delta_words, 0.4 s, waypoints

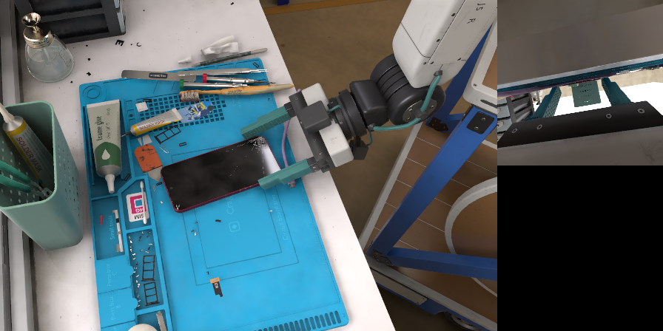R 45 598 366, -88 40 -26, 30 3 -95, 76. Camera 620, 4 86 50, 100 -5 0

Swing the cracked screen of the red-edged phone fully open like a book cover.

R right 2 near 4 tipaway 0 close 2
